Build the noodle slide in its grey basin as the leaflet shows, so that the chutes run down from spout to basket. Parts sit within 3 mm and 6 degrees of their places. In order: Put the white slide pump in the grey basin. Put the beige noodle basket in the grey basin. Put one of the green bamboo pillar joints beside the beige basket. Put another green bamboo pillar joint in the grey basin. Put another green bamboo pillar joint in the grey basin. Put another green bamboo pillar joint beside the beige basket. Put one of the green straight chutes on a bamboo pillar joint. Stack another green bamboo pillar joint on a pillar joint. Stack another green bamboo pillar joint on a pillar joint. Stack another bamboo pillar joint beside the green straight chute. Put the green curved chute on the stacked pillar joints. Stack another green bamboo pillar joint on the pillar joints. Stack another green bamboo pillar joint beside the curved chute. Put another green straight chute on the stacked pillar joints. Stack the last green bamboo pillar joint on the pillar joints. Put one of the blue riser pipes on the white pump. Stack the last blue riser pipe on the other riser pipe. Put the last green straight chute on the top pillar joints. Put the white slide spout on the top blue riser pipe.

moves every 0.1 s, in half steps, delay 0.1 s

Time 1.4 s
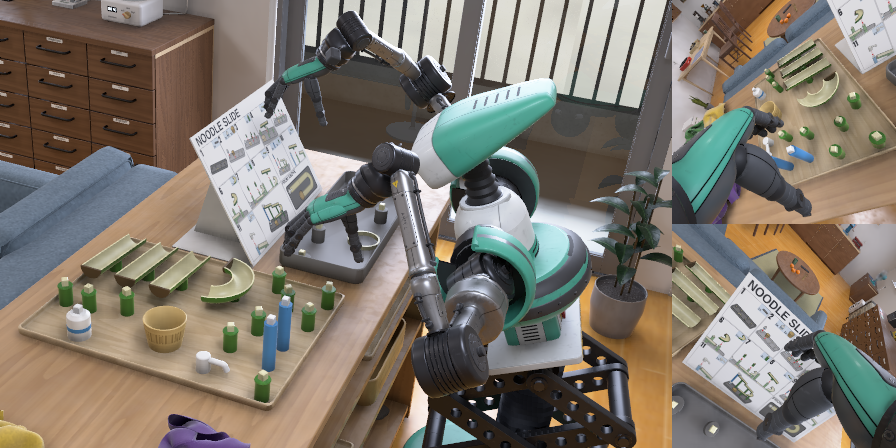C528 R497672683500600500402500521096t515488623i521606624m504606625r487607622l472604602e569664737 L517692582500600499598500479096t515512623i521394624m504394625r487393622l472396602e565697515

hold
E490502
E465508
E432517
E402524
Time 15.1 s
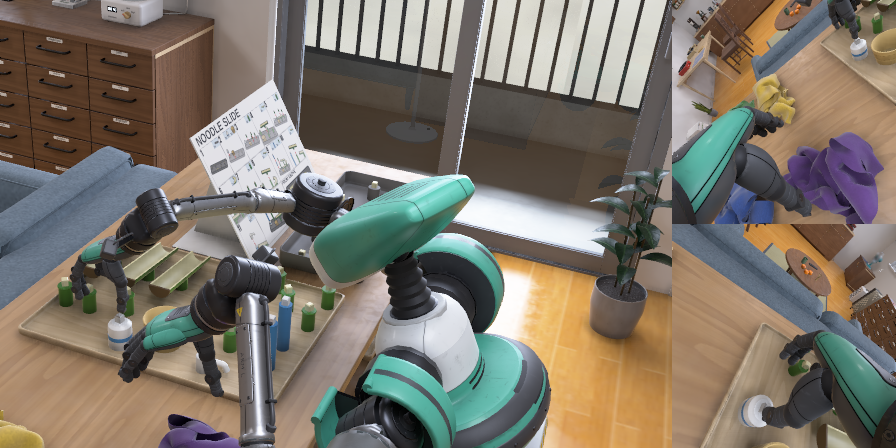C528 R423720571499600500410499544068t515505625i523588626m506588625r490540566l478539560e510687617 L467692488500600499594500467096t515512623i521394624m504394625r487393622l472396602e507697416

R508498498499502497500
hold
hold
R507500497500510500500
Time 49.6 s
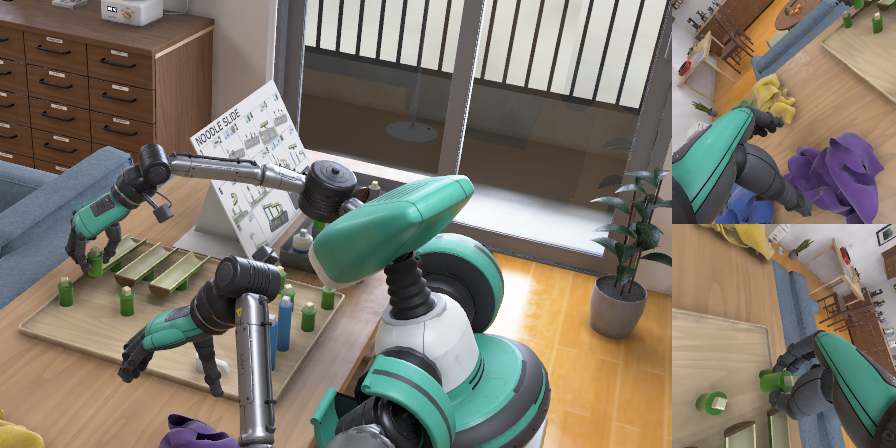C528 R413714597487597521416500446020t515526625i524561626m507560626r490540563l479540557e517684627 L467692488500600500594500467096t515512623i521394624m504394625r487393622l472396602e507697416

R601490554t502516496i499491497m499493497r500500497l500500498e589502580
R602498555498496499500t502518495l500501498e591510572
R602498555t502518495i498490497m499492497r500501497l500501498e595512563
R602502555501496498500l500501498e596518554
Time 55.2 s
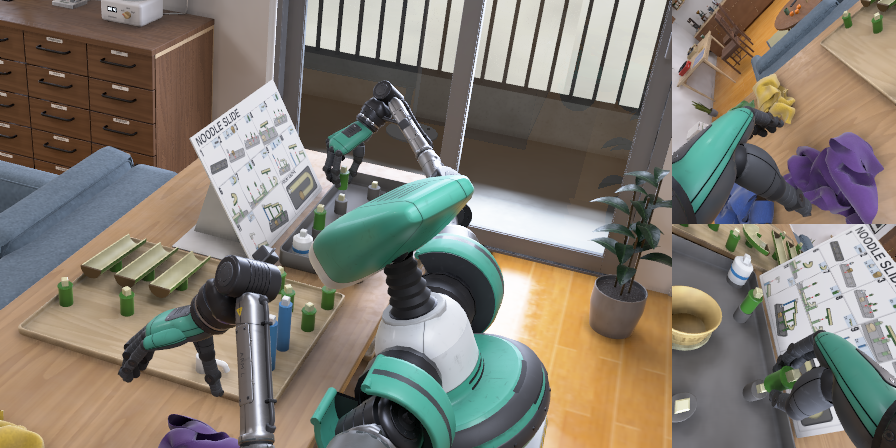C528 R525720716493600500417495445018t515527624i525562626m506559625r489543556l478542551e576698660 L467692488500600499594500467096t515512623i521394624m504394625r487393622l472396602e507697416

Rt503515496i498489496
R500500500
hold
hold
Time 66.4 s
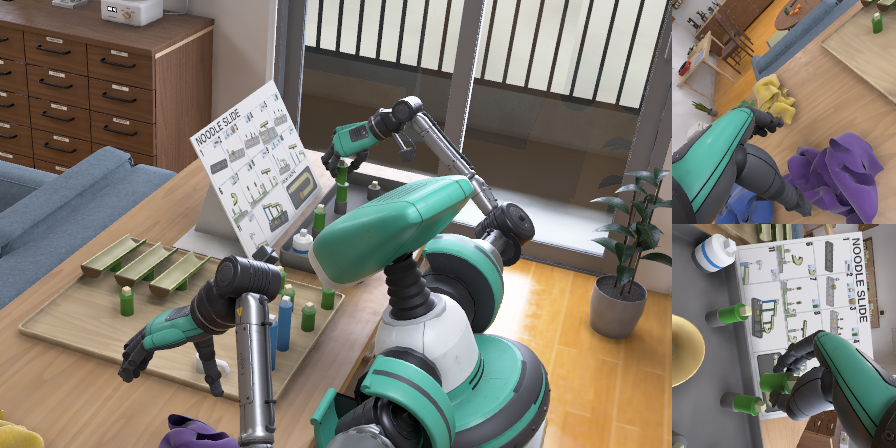C528 R525709705484587547405500469020t515527624i524561625m506562625r490543556l478542550e610711650 L467692488500600499594500467096t515512623i521394624m504394625r487393622l472396602e507697416

R570502589501512498500
R569502588501510498500t501517496i498489496
R568502590501510498500
R560510583501510498500
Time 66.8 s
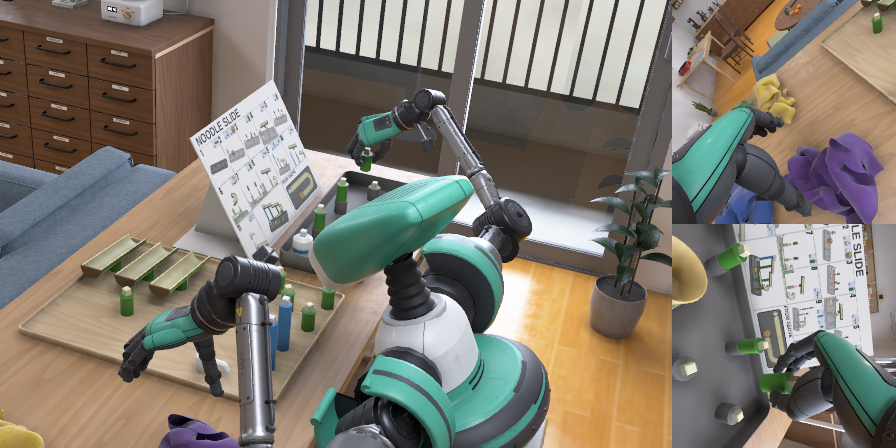C528 R542709727488587548403500477020t514526624i524561625m506561625r490543556l478542550e607709652 L467692488500600499594500467096t515512623i521394624m504394625r487393622l472396602e507697416

R540530555503508499500e491502506
R518540527
R506526509
R502506501
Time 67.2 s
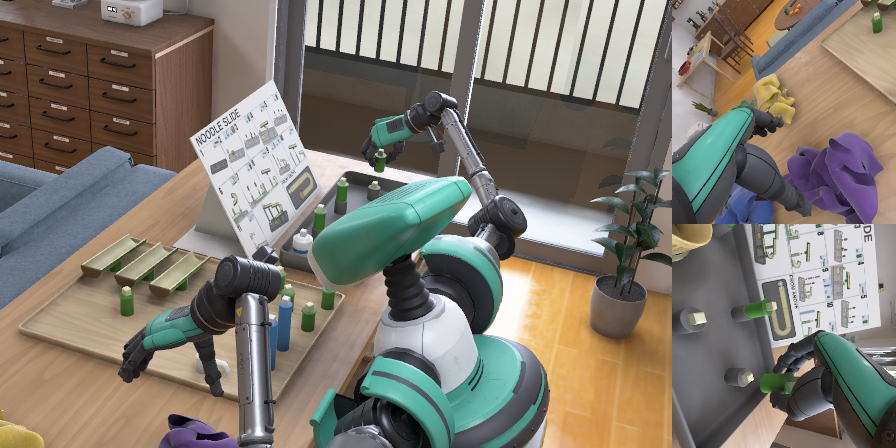C528 R547716735490587549402500480020t514526624i524561625m506561625r490543556l478542550e606709653 L467692488500600499594500467096t515512623i521394624m504394625r487393622l472396602e507698416

hold
hold
R494514501492506502500
R490528501486512503500t503517495
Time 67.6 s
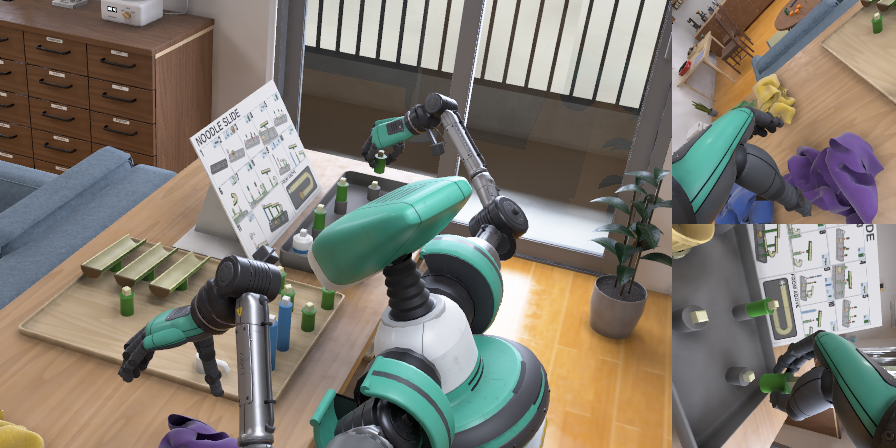C528 R547717735491588547402499482020t514526624i524561625m506561625r490543556l478542550e606709652 L467692488500600499594500467096t515512623i521394624m504394625r487393622l472396602e507697417

R492534502488510504500
R494536501493506503500
R500534500
R501528498
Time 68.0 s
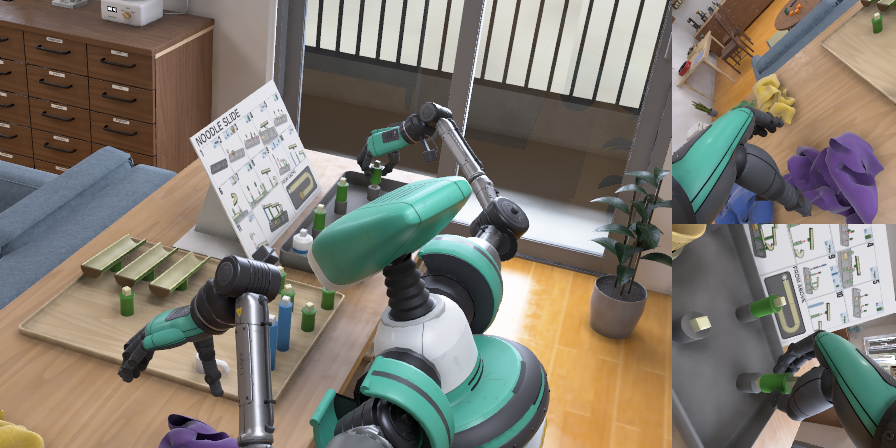C528 R545724735492590542401497487020t514526624i524561625m506561625r490543556l478542550e607710652 L467692488500600499594500467096t515512623i521394624m504394625r487393622l472396602e507698416

R500516500
hold
hold
Rt503513497i498492497m500495498
R500500500t501505499i499497499m500498499
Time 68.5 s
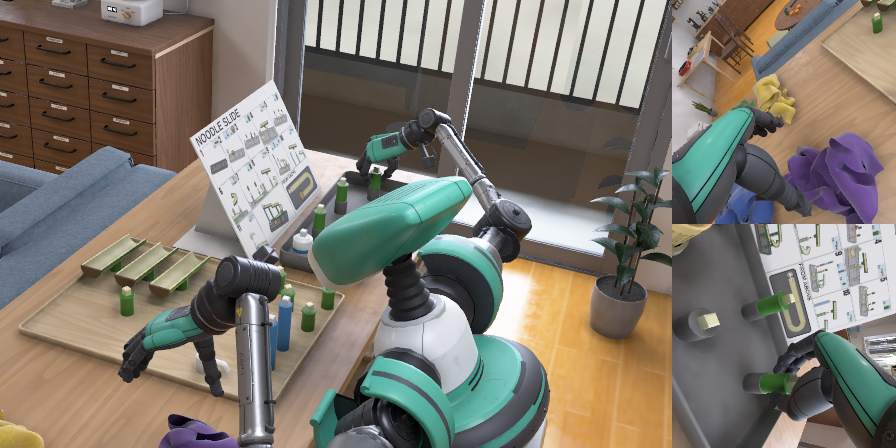C528 R545727735491590543401497487021t513525624i524561625m506561625r490543556l478542550e608710651 L467692488500600499594500467096t515512623i521394624m504394625r487393622l472396602e507697417

Rt500499500i500501500m500501500
R500498500t500499500i500501500
Rt500499500i500502500m500502500
Rt500498500i500502500m500503500
Rt501495500i500508500m500508500r500499501l500499501
R501492498t501490500i500513500m500513500r500499502l501497503
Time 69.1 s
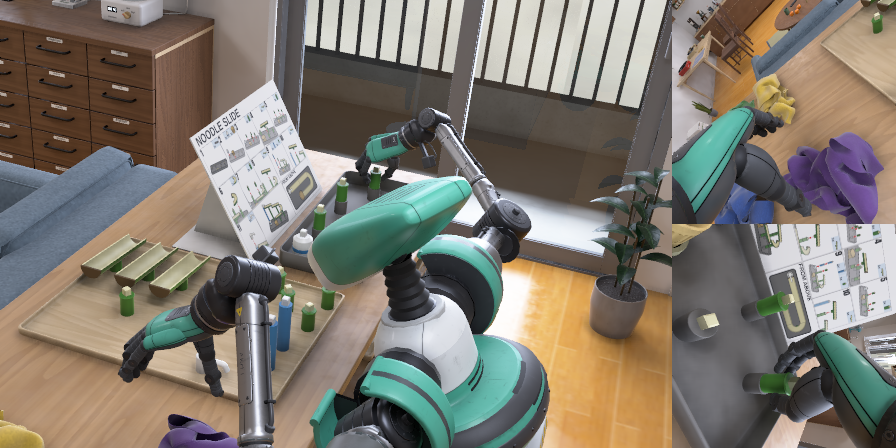C528 R545726735492590542401497487028t513522624i524565625m506566625r490543556l478541551e608710651 L467692488500600499594500467096t515512623i521394624m504394625r487393622l472396602e507698416

R501472498499500502500t501488500i500516500m500515500r500498506l500499504
R499448497t501492500r500499504l501499503
R493428481498494499500t501497500i500506500m501506500l501500506
R483424460497484498500r500498503
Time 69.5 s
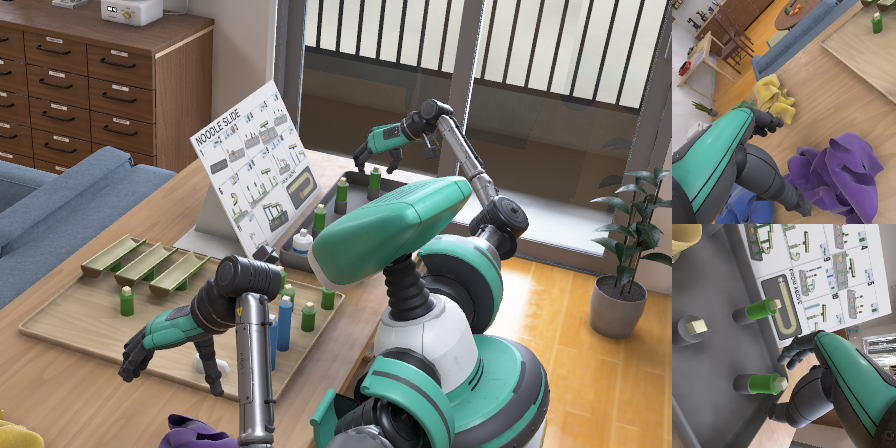C528 R545717734490590542401496486054t515512624i524580625m506581625r490541561l478539555e606708653 L467692488500600499594500467096t515512623i521394624m504394625r487393622l472396602e507697416

R474452435494474498500r500498503
R467486416491468496500r500499503
R463504406491464496500l500500501e512514493 Le500498500
R462508405491462496500r500500502e512516496
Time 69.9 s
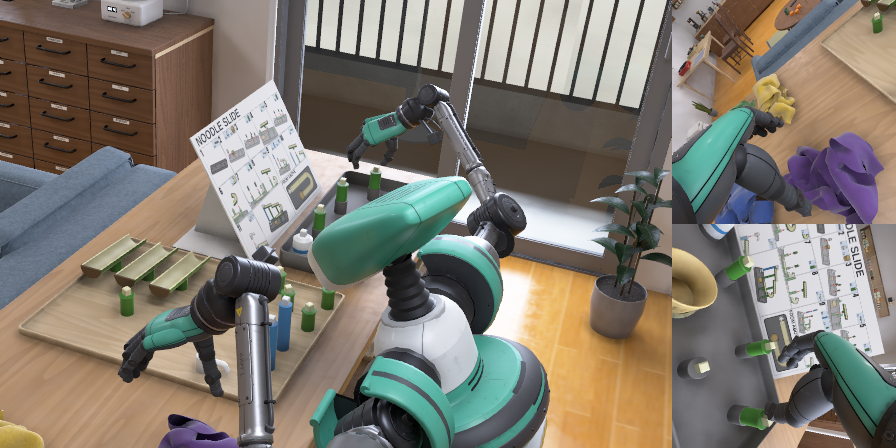C528 R539711717485593534406498465054t515512624i524581625m507581625r490539564l479539559e606709653 L467692488500600499594500467096t515512623i521394624m504394625r487393622l472396602e507697416

R462510405489462495500r500501502e508510496
R463510404489462495500e505506496
R461512403489462495500
R458510403490462493500
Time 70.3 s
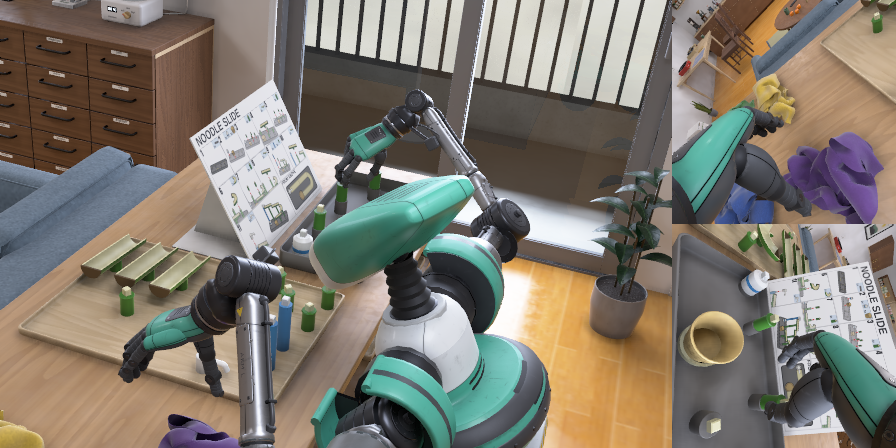C528 R532713698480595525418498443054t515512624i524581625m507581625r490540566l478539560e607710652 L468692488500600499594500467096t515512623i521394624m504394625r487393622l472396602e507697416

R460510404490462493500
R460510404491462492500
R459510402493462493500
R458510403493464493500
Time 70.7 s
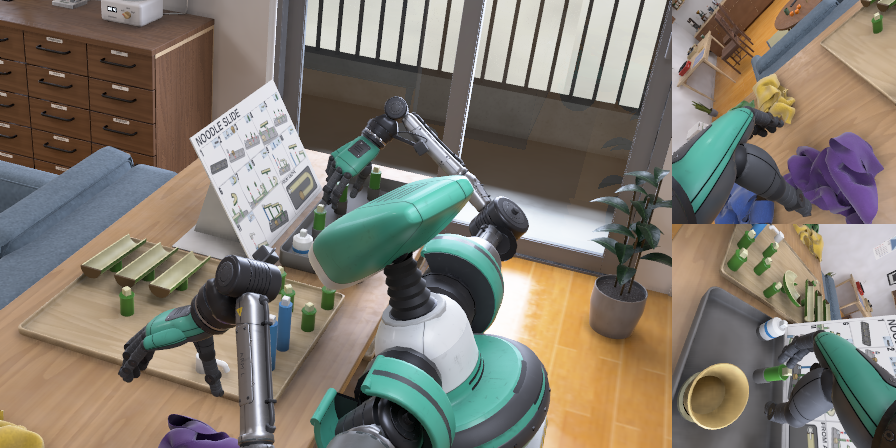C528 R524715675481597514439499421054t515512624i524581625m507581625r490540566l478539560e606709653 L467692488500600499594500467096t515512623i521394624m504394625r487393622l472396602e507697416

R458510403493464493500
R459510402494462491500
R459510402494462491500
R458510403495462489500
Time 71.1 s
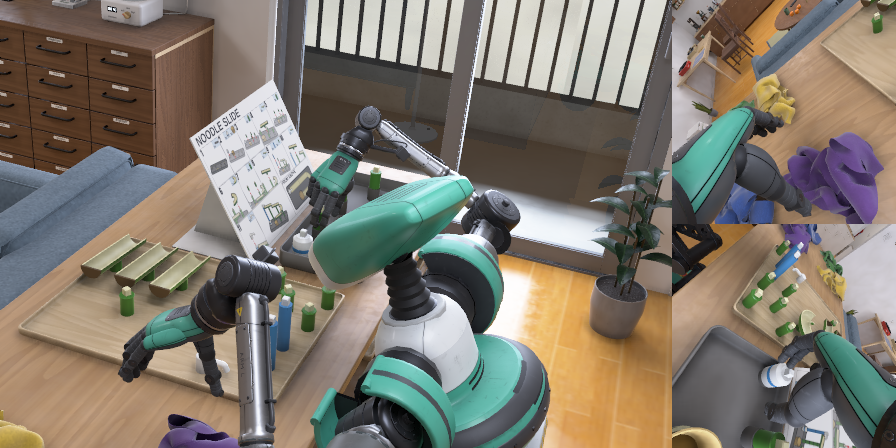C528 R516717653485599506462499407054t515512624i524581625m507581625r490540566l478539560e600706655 L467692488500600499594500467096t515512623i521394624m504394625r487393622l472396602e507697416

R458510403495464489500
R458510403497464491500
R459510402498464492500
R459508402498464492500e428474515
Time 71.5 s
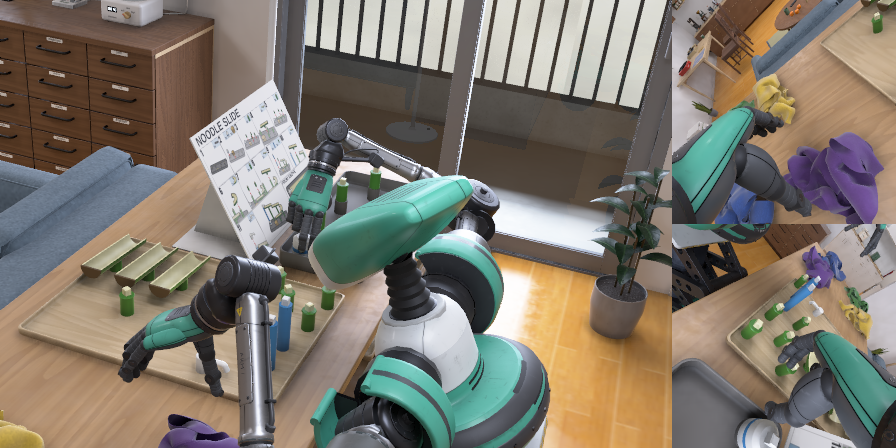C528 R508720632492600501488500401054t515512624i524581625m507581625r490540566l478539560e588702659 L467692488500600499594500467096t515512623i521394624m504394625r487393622l472396602e507697416

R459508402498464492500e423468512
R460508404498464492500e417466505
R467510419500470493500e423474500 Le496504502
R474508437500476493500
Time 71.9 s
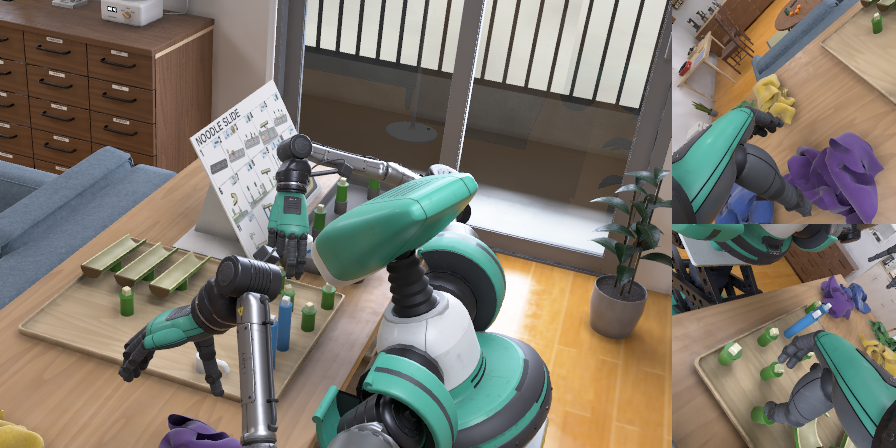C528 R501722612499600500514500401054t515512624i524581625m507581625r490540566l478539560e571696659 L468692488500600499594500467096t515512623i521394624m504394625r487393622l472396602e508697416

R484504466499486497500
R496498488
hold
hold
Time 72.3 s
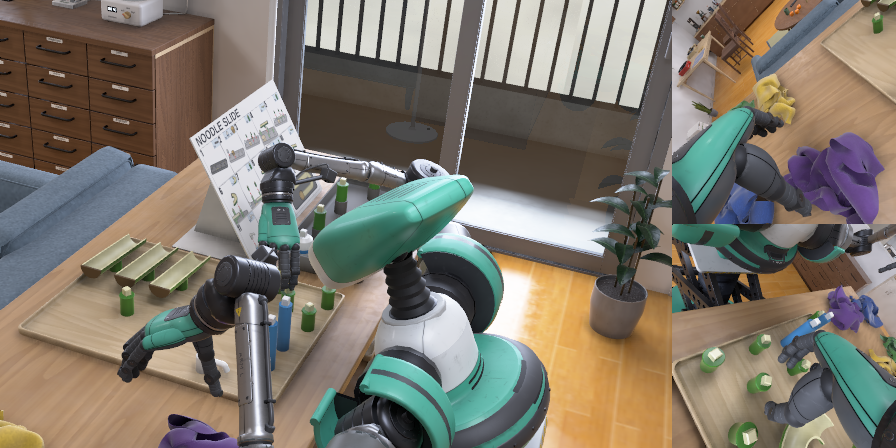C528 R500722608500600500520500402054t515512624i524581625m507581625r490540566l478539560e566695659 L468692488500600499594500467096t515512623i521394624m504394625r487393622l472396602e507697416

R504500501500508507500t500503500i500497500m500497500
R507500500497516515500t500505500i500495500m500495500
R512500500497522522500t500505500i500495500
R513506502498524525500t500505500i500495500m500495500
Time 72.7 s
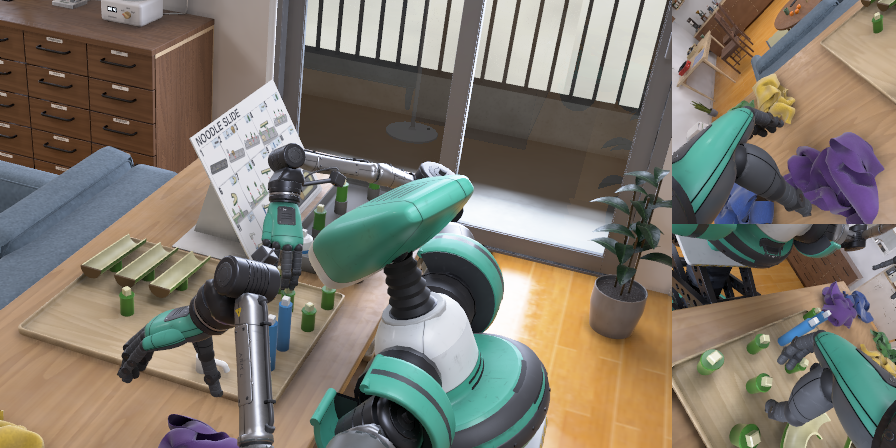C528 R501722608490600499510500400046t515516624i524577625m507577625r490540566l478539560e574697660 L467692488500600499594500467096t515512623i521394624m504394625r487393622l472396602e507697416

R513522499498522525500t500501500i500499500m499500500
R510542499500520522500t500505500i500498500m500497500r500500499l500500499
R507554500501512513500t500501500m500499500r501500500l501500500
R503554499499504504500t500504500i500498500m500497500r500500499
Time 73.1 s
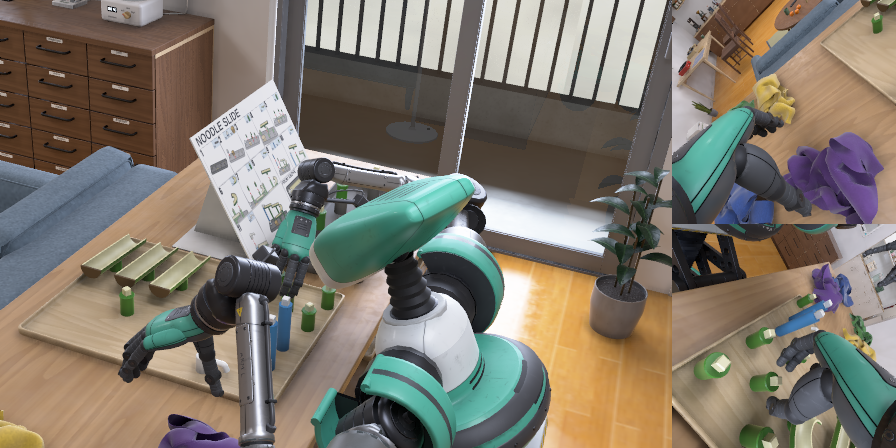C528 R502729608476597501497500400040t515519624i524574625m506575625r490540566l478539559e585701659 L467692488500600499594500467096t515512623i521394624m504394625r487393622l472396602e507697416

R500534500t499500500i500499500m500499500r500500501
R500512500t500499500i500501500
Rt500499500i500501500
hold
Rt500503500i500498500m500498500
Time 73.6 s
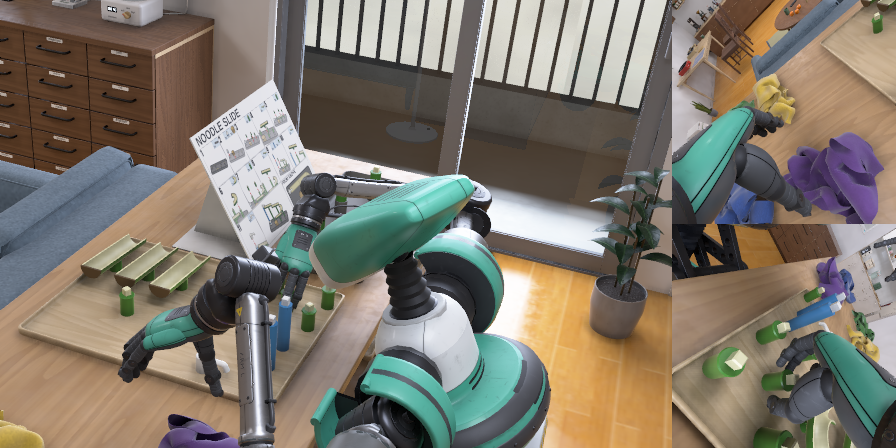C528 R502735608476597500496499400039t515520624i524574625m506573625r490540566l479539560e588703659 L467692488500600499594500467096t515512623i521394624m504394625r487393622l472396602e507697416

Rt500505500i500495500m500495500
Rt500505500
Rt500505500i500495500m500495500
Rt500505500i500496500m500495500
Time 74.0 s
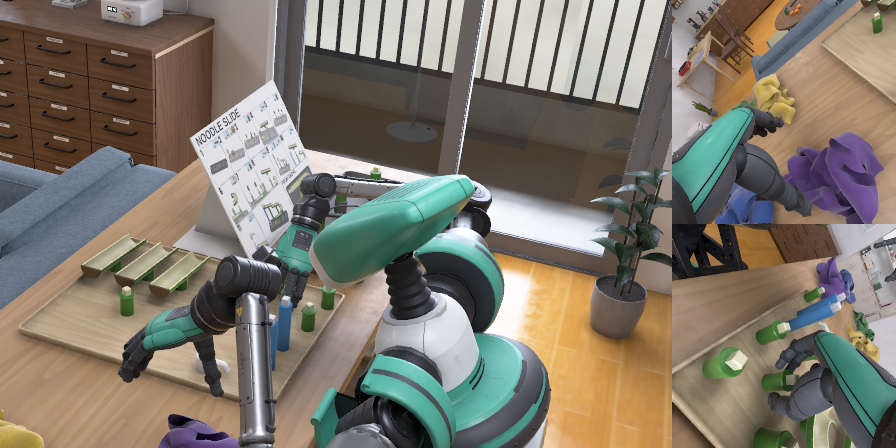C528 R502735608476597500496499400029t515525624i524569625m506568625r490540566l479539560e588703659 L467692488500600499594500467096t515512623i521394624m504394625r487393622l472396602e507697416

Rt500504500i500496500
Rt500505500i500495500m500495500
Rt500500499i500495500m500501500
Rt500501500i499500500m500499500
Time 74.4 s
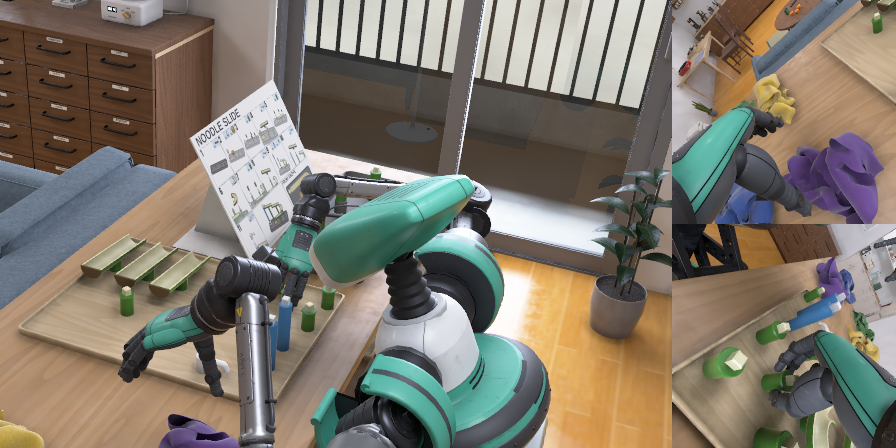C528 R502734608476597500496499400022t515527625i524564626m506565626r490540566l479539560e588703659 L467692488500600499594500467096t515512623i521394624m504394625r487393622l472396602e507697416

Rt501508498i499498499m500497499r500500499l500500499
Rt501515496i499496498m500493497r500500497l500500497
Rm500494498
R500494500i500494499m500494498r500500497
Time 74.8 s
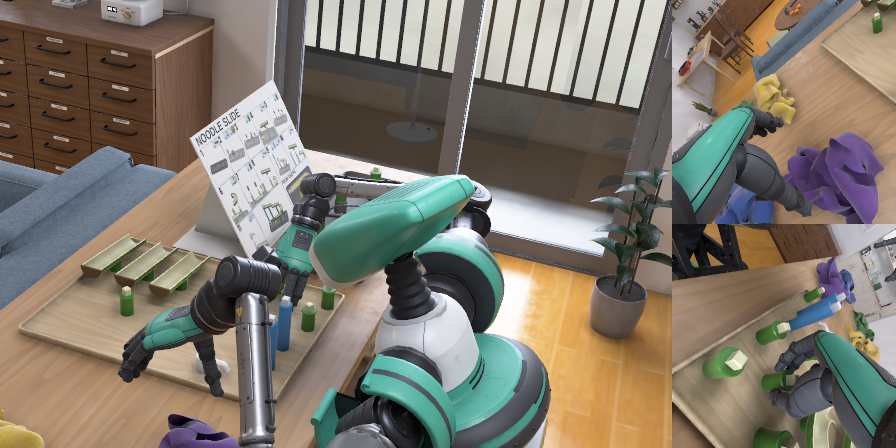C528 R502735608476597500496499400020t515529624i523565625m506565625r490540564l479539557e588703659 L467692488500600499594500467096t515512623i521394624m504394625r487393622l472396602e507697416

R500470500m499493498r500500497l501500498
R503440502i499493498r500500497l501501498
R511420519500506500500r500500497l501501498
R523420541500510500500t501514497m500492497r500500497l500500498
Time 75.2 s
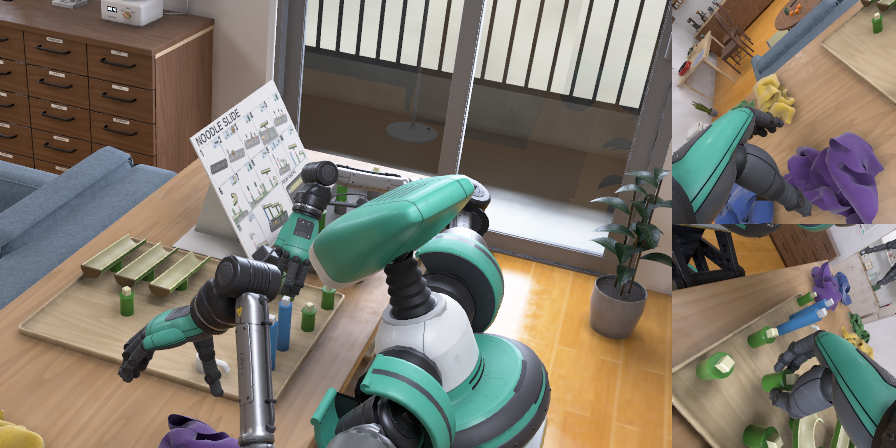C528 R503724609476597501495499400020t515529624i524564625m506565625r490540561l479540555e587702659 L467692488500600499594500467096t515512623i521394624m504394625r487393622l472396602e507697416

R537446567500516500500t501516496i499493498l500500498
R549478590500522500500t501517495i499492498m500492496r500501497l500500498
R554496600500524500500l500501498e566530479
R556500601501524498500e559532479
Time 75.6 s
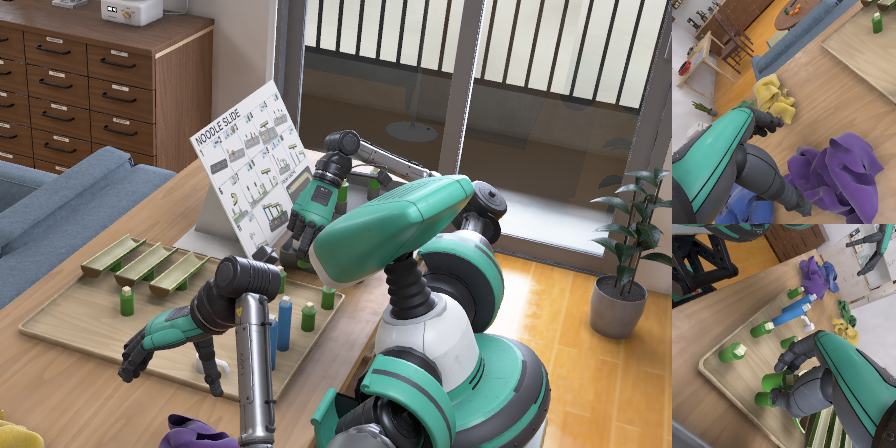C528 R512717627475597504480499402020t515530624i524564625m506564625r491541557l479540552e599706656 L468692488500600499594500467096t515512623i521394624m504394625r487393622l472396602e507697416

R554500600501524498500r499501499l500501499e549528480
R554498600501524498500e542522480
R556498601501524498500e535518483
R556500601501526498500r500502499e529514485
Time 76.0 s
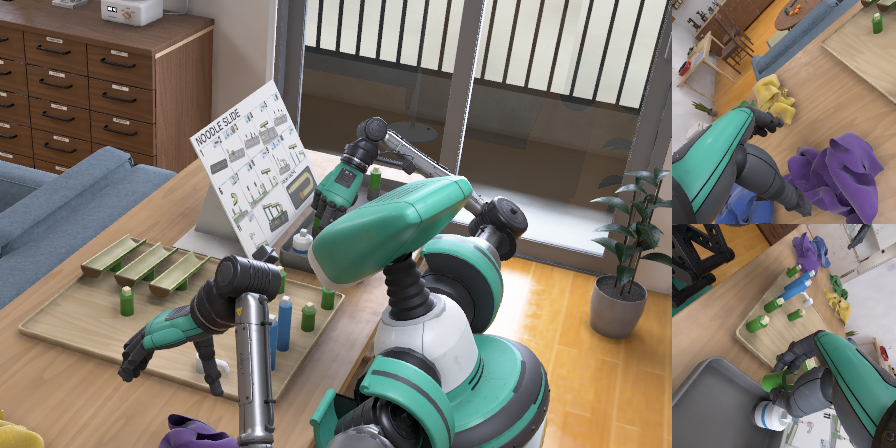C528 R522716649476597508464499407020t515530624i524564625m506565625r490541557l478541552e608711651 L468692488500600499594500467096t515512623i521394624m504394625r487393622l472396602e507697416

R554500600503526499500e522510485
R554500600503524499500e515508488
R554500600501524498500e506506494
R553500602501524498500e501502498
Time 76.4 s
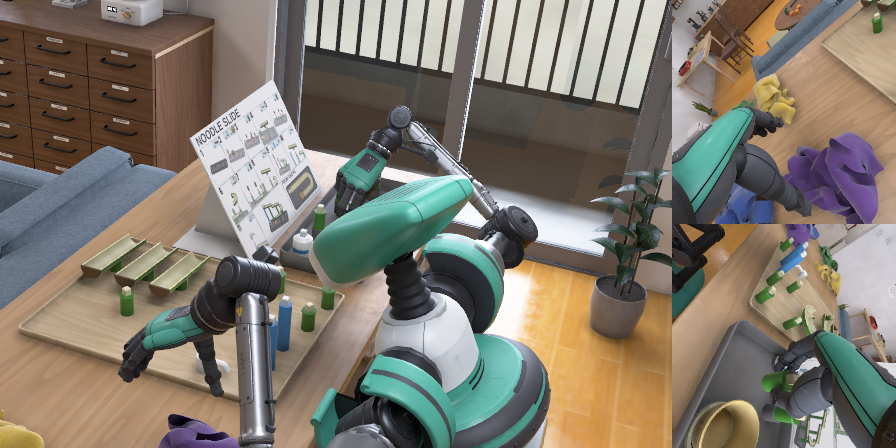C528 R533716671478597512447499415020t515530624i524564625m506565625r490543556l478541551e612713649 L467692488500600499594500467096t515512623i521394624m504394625r487393622l472396602e507697416

R553500602503524499500e496498502
R554498600503524499500
R554498600503526499500
R551500598502524497500
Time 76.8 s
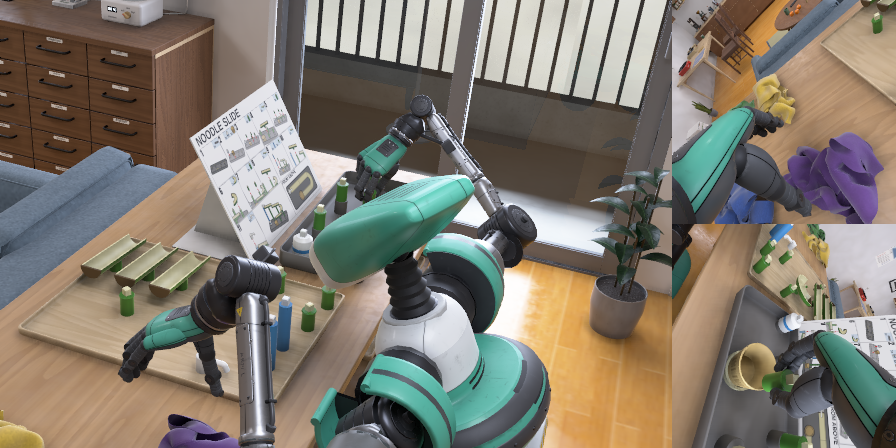C528 R542716690480597516435499424020t515530624i524564625m506565625r490543556l478541551e611712650 L467692488500600499594500467096t515512623i521394624m504394625r487393622l472396602e507697416

R545500585502520497500
R534500565503516499500
R519500536503510499500
R506500513
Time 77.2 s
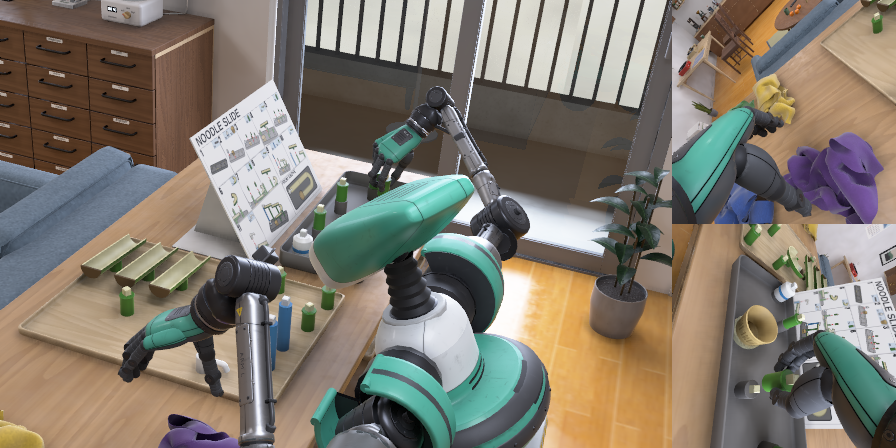C528 R551716707482597518425499434020t515530624i524564625m506565625r490543556l478541551e607708652 L467692488500600499594500467096t515512623i521394624m504394625r487393622l472396602e507697416

hold
hold
R499518502497496498500
R497534505493492496500
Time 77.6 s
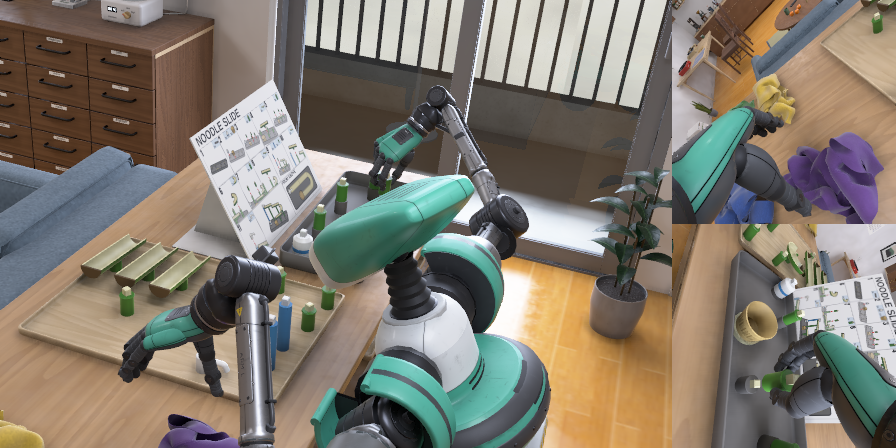C528 R550717707483597518425500433020t515530624i524564625m506565625r490543556l478541551e607708652 L467692488500600499594500467096t515512623i521394624m504394625r487393622l472396602e507697416

R495538504495492497500
R497534501
R501530498500498500500
R501526498
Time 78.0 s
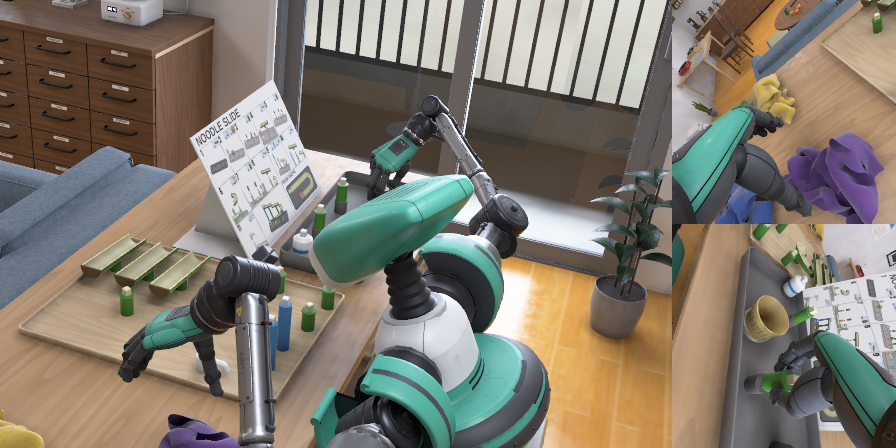C528 R550725707484598515428499431020t515530624i524564625m506565625r490543556l478541551e607709652 L467692488500600499594500467096t515512623i521394624m504394625r487393622l472396602e507697416

R500516500
hold
R499504502498500499500
hold
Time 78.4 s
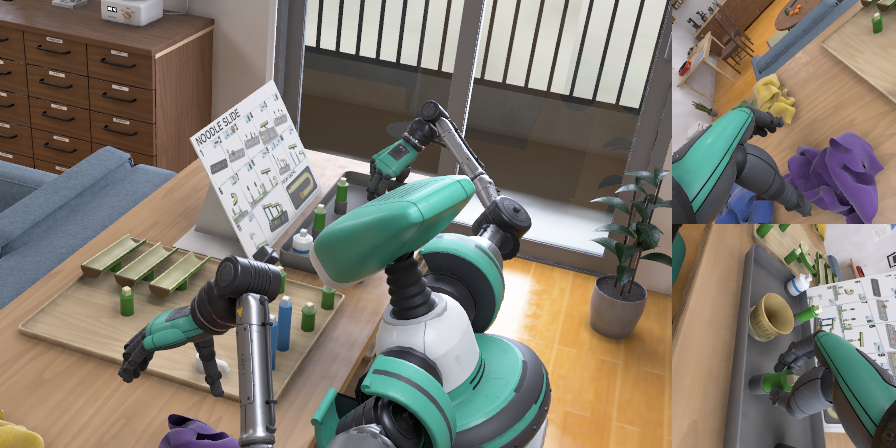C528 R550726707484598515428499430019t515529624i524564625m506564624r490543556l478541551e608709652 L468692488500600499594500467096t515512623i521394624m504394625r487393622l472396602e507697416

hold
Rt501513496i499494498m500494498
R499502502t500504499i500498499m500498499
Rt500499500i500501500m500501500
R499500502t500499500i500501500
Rt500499500i500502500m500502500
Rt500498500i500503500m500503500
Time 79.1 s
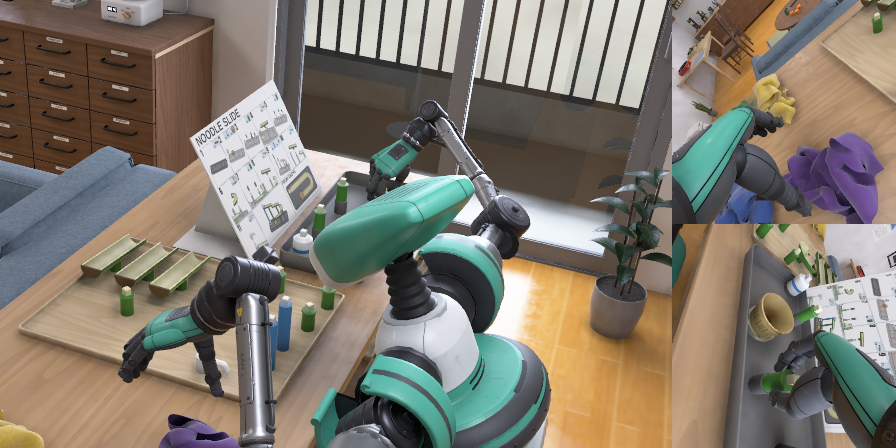C528 R550726707484598515428499430023t515527624i524565625m506565625r490543556l478541551e607709652 L467692488500600499594500467096t515512623i521394624m504394625r487393622l472396602e507697416

R500498500t500494500i500506500m500506500r500499501l500499501
R501492498t500489500i500511500m500511500r500499502l500499504
R501472498t500485500i500515500m500515500r500498506l500499503
R498448496t500483500i500517500m500518501r500499504l501499506
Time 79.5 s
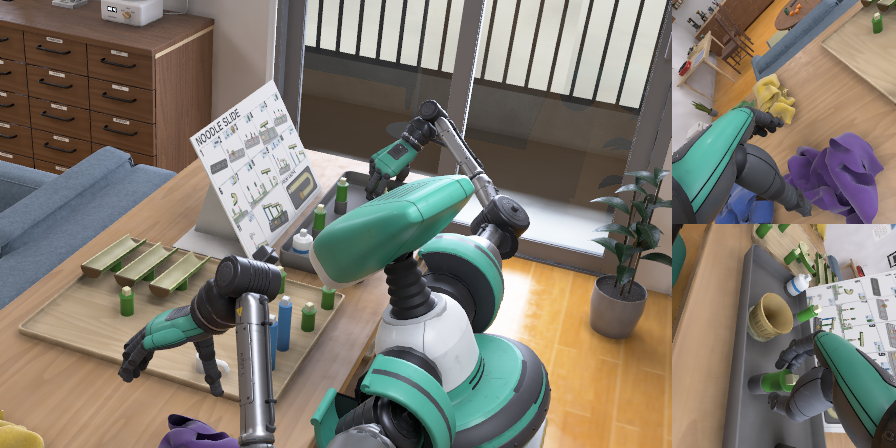C528 R550725707484598515428499430040t515520624i524574625m506574625r490542558l478540554e607708652 L467692488500600499594500467096t515512623i521394624m504394625r487393622l472396602e507697416

R488428482500504500500m500512501r500497504
R474422464498508499500r500498503l501499504e486498507
R457450438498514499500r500499503l500500502e508512498
R443484419497516498500l500500501
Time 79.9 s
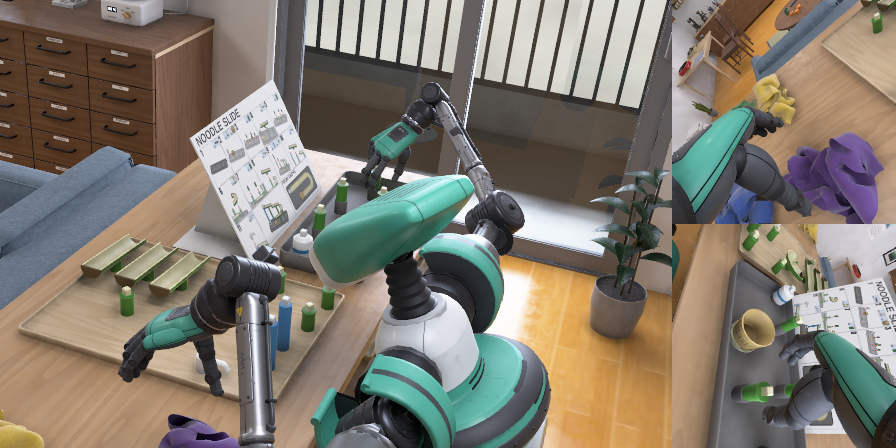C528 R547712703485598515426499433068t515506624i524588625m506589626r490539563l479539558e604707654 L467692488500600499594500467096t515512623i521394624m504394625r487393622l472396602e507697416

R438502409497518498500
R437506406496520499500r500501501
R437506406496520499500r500501501
R435506407496518499500r500501501e512510493
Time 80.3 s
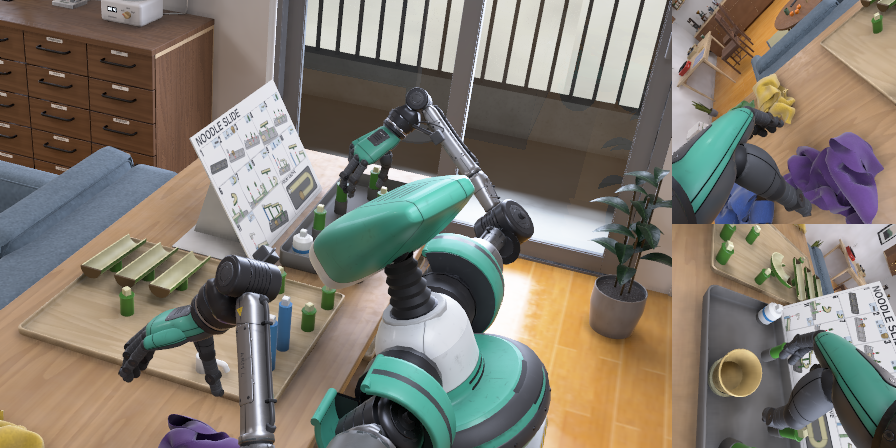C528 R534711682490598515417500445069t515505624i524588625m506589626r490540565l479539559e611711650 L467692488500600499594500467096t515512623i521394624m504394625r487393622l472396602e507697416

R435506407496518499500r500500501e504508498
R436508408494518501500
R436506408494518501500
R437506406496518499500
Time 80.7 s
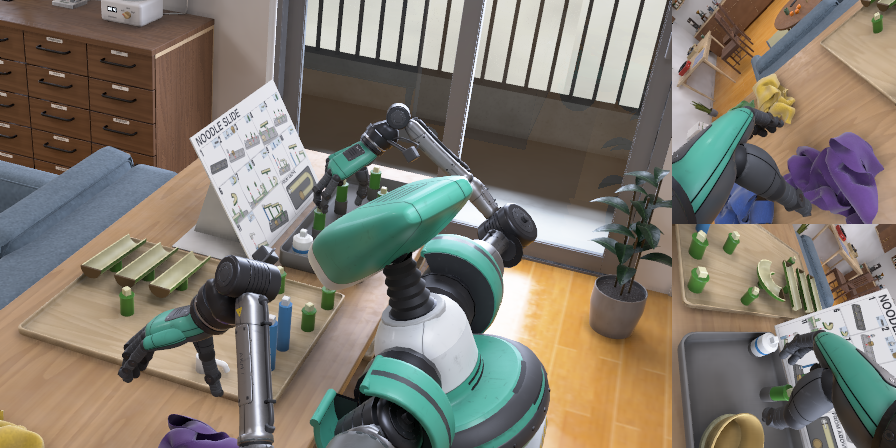C528 R521712662493599514410500457069t515505624i524588625m506589626r490540566l479539559e611711650 L467692488500600499594500467096t515512623i521394624m504394625r487393622l472396602e507697416

R435506407496520499500
R433506408494520501500
R427508414494518501500
R421506424494520501500
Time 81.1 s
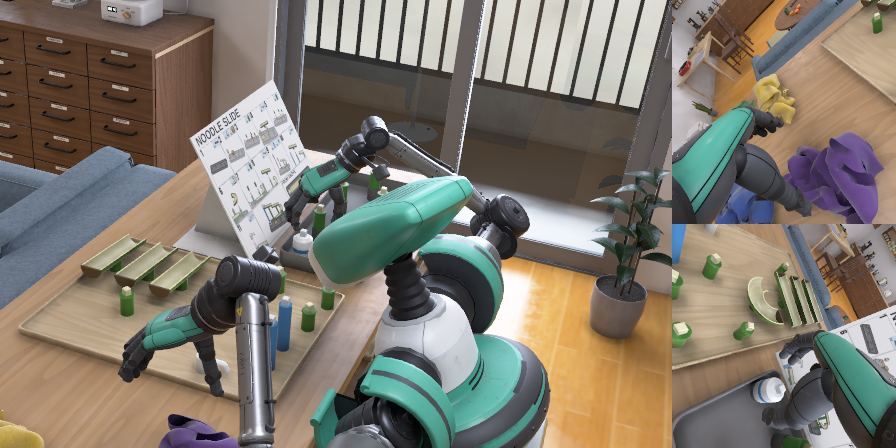C528 R508714642496599512405500470069t515505624i524588625m506589626r490540566l479539559e603706654 L467692488500600499594500467096t515512623i521394624m504394625r487393622l472396602e507697416

R408506444494520501500
R396506465494520501500
R389508487496520499500e398468521
R389508501496520499500e401468512
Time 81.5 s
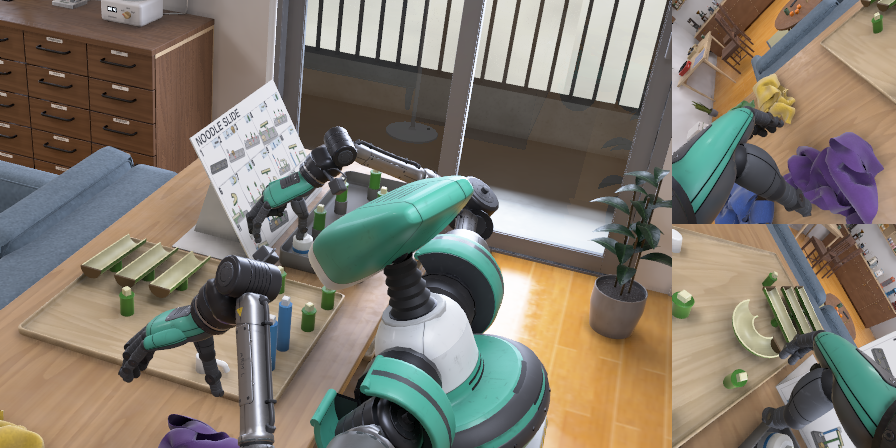C528 R491715631498600509401500483069t515505624i524588625m506589626r490540566l479539559e588702659 L467692488500600499594500467096t515512623i521394624m504394625r487393622l472396602e507697416

R390506507496520502500e404470504
R389508508496520502500e407478496
R386506509497520501500
R388504510499520502500
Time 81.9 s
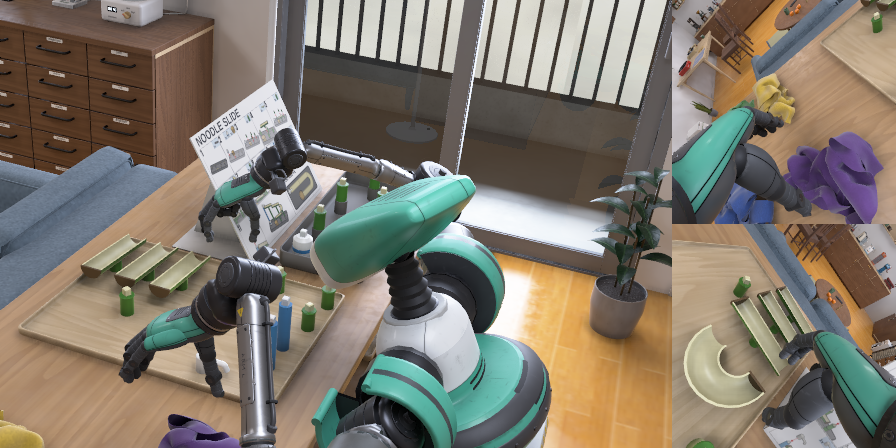C528 R468717631500600506400500498069t515505624i524588625m506589626r490540566l479539559e566696659 L468692488500600499594500467096t515512623i521394624m504394625r487393622l472396602e507697416

R391506510498520503500
R391506510496520502500
R388508510497520501500e406486457
R388508510499518502500e409488450
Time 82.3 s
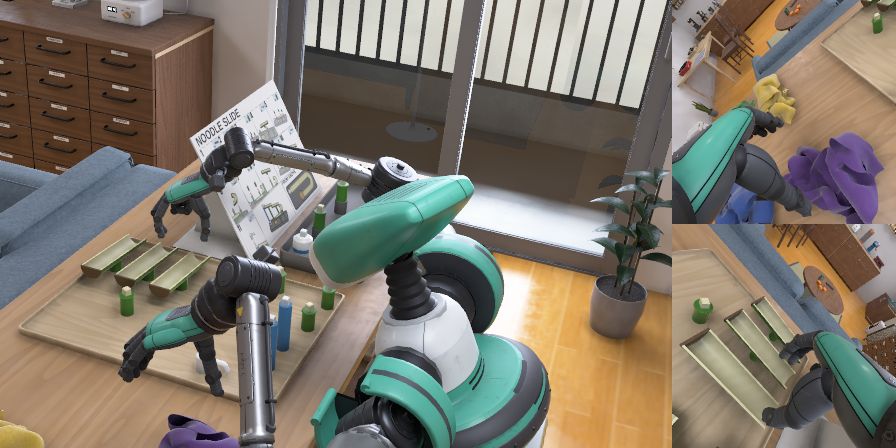C528 R441718631501600503401501514069t515505624i524588625m506589626r490540566l479539559e540692650 L468692488500600499594500467096t515512623i521394624m504394625r487393622l472396602e507697416

R391506510498518503500e410488441
R394510509498520503500
R408504509498518503500
R430504509499514502500
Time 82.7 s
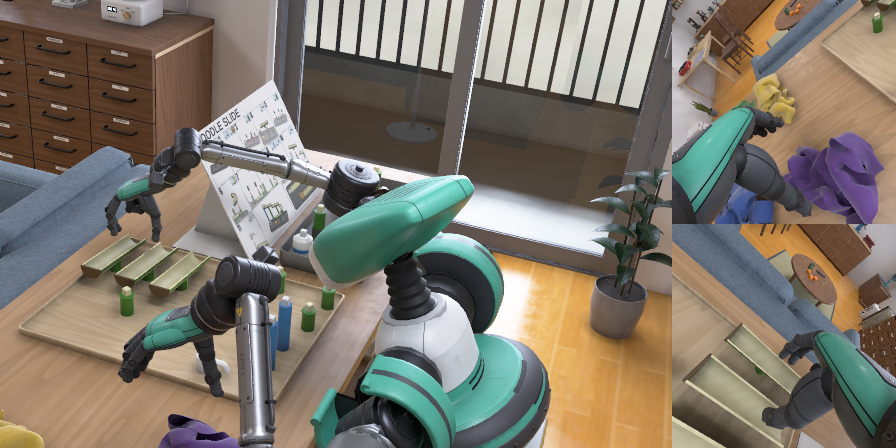C528 R417719631501600500404501527069t515505624i524588625m506589626r490540566l479539559e521690635 L467692488500600499594500467096t515512623i521394624m504394625r487393622l472396602e507697416

R461500508
hold
hold
hold
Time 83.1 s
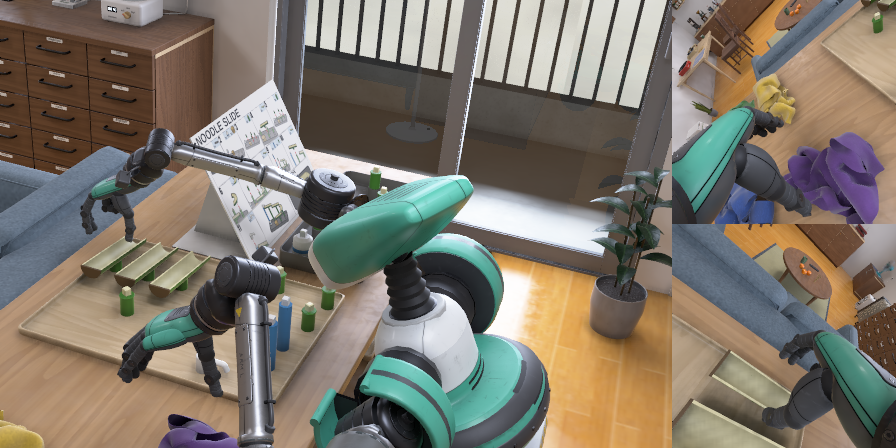C528 R410720632501600500405501531069t515505624i524588625m506589626r490540566l479539559e516690629 L467692488500600499594500467096t515512623i521394624m504394625r487393622l472396602e507697416

R501500503
hold
R503506499t500505500i499494500m500495500
R506520499500502500500
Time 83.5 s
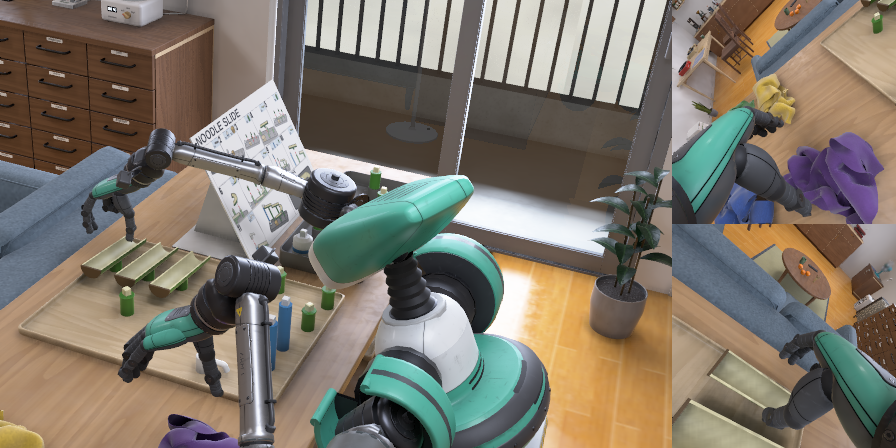C528 R410720632500600500405500531069t515505624i524588625m506589626r490540566l479539559e517691630 L467692488500600499594500467096t515512623i521394624m504394625r487393622l472396602e507697416

R506534499t500505500i500494500m500495499
R504542498500502500500t500505500i500495500m500495499
R503542499t500505500i500495500m500495500
R503538499t500504500i500495500m500495500
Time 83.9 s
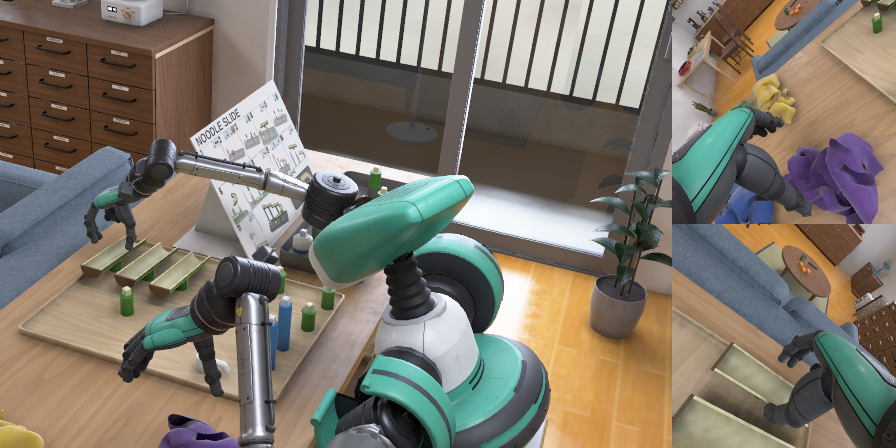C528 R411726632500600500405500532057t515510624i524581625m506583625r490540566l479539559e518693632 L467692488500600499594500467096t515512623i521394624m504394625r487393622l472396602e507697416

R502524501t500504500i500495500m500496500
R500512500t500504500i500495500m500495500
Rt500504500i500496500m500495500
Rt500504500i500496500m500496500
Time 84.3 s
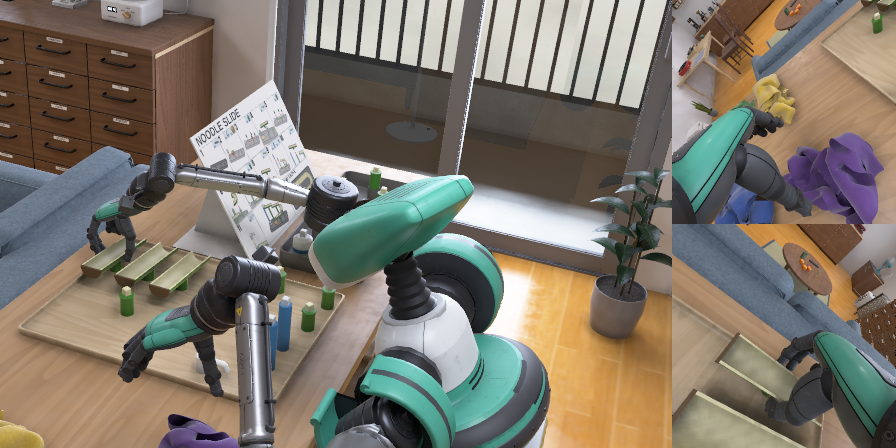C528 R411732632500600500405500533045t515516624i524575625m506577625r490540566l479539559e518696634 L467692488500600499594500467096t515512623i521394624m504394625r487393622l472396602e507697416

Rt500504500i500496500m500495500
Rt500504500i500496500m501496500
Rt500499500i500496500m501496500
R502482501t500505499i500498499m500498499
